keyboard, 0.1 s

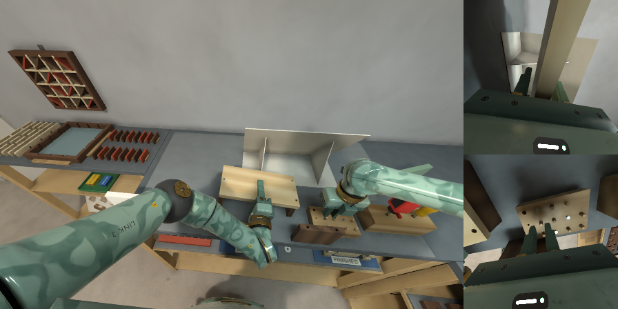R 331 540 248, 0 100 -1, 100 0 -10, 17. L 98 519 341, 8 0 100, 16 -99 -1, 36. Base. Head 5 46. Camera 627, 0 72 70, 100 0 0

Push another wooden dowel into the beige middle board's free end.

R> f7
